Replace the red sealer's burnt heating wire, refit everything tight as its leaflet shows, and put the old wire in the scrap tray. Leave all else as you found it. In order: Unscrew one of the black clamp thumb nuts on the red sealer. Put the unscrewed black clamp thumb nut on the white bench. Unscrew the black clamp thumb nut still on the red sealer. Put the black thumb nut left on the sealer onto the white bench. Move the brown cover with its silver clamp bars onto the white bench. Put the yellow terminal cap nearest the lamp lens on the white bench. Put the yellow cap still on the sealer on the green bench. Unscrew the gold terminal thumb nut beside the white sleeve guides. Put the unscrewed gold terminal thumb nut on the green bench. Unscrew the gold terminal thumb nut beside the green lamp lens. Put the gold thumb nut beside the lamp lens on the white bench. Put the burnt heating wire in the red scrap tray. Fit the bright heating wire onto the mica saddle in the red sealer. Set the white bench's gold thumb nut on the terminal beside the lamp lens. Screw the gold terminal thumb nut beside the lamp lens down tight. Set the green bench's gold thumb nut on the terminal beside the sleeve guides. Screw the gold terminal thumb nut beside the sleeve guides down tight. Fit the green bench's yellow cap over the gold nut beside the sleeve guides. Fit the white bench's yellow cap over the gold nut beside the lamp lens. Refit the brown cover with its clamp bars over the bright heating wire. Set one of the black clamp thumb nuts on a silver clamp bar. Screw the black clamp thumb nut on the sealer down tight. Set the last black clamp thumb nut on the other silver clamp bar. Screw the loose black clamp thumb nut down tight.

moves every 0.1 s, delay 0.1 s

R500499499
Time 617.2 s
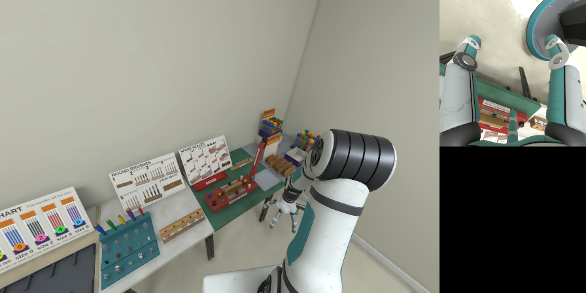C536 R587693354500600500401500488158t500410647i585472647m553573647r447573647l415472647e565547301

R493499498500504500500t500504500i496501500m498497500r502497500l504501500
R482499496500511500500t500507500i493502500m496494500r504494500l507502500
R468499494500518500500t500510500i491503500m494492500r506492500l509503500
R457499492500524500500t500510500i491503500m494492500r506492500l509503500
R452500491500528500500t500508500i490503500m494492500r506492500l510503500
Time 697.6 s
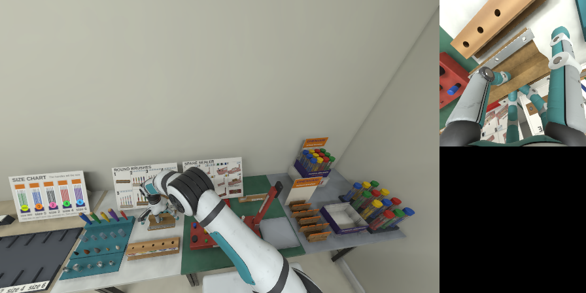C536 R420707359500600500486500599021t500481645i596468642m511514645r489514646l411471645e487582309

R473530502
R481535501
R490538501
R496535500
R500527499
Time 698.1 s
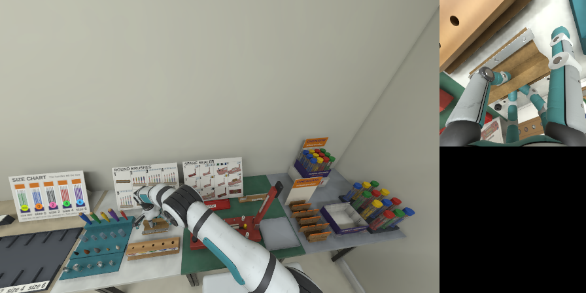C536 R408725360500600499487501599021t500481645i596468642m511514645r489514646l411471645e479604311

R501517499
R502507499r502488494
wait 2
Rt500513493m497491495r503491495
Rt500506497m499496498r501495498
Rt500499500m501500500r499500500
Rr499500500
Rm501500500r499500500
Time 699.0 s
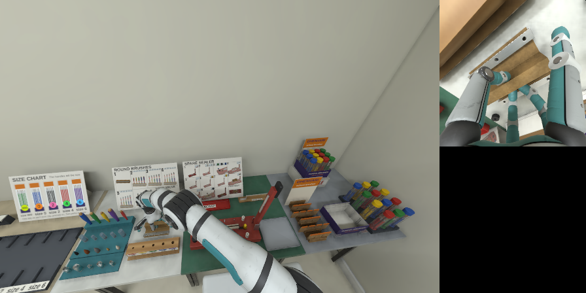C536 R408731360500600500486500599023t500479646i596468642m511515645r489515646l411471645e477610312

R501500499t500499500m501501500r499501500
Rt500498500m501502500r498502500
Rt500494500i503499498m504505500r495506500l496499498
Rt500493500i509497494m505507500r494507500l487496493
Ri509497493m504506501r496506501l484495491
Rt500498501i508498494l485495490
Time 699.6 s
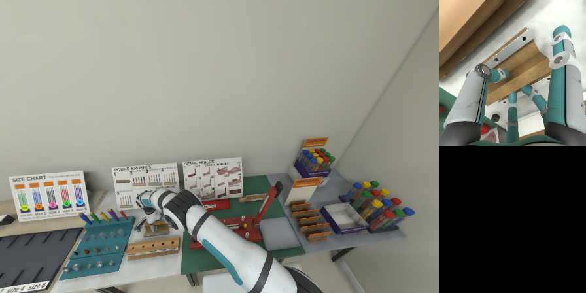C536 R408732360500600500486500599035t500473646i599467640m515520645r485520646l407470643e477610312

R501488499t500499501i508498494l490496492
R501475499i508498493l493497494
R503460499501505500500l494498495
R506450498500511500500i504499496
R516449496500515500500i502499498
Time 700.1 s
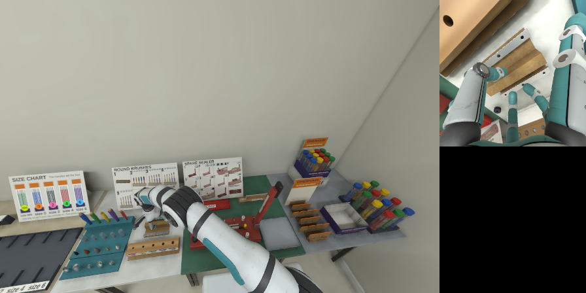C536 R409723360500600500489500599042t500471647i609465632m517523646r483523646l389464631e479603311

R529456494500516499500
R537470493500515499500i503499497
R538484492499513500500
R527495494499508500500
R511498497
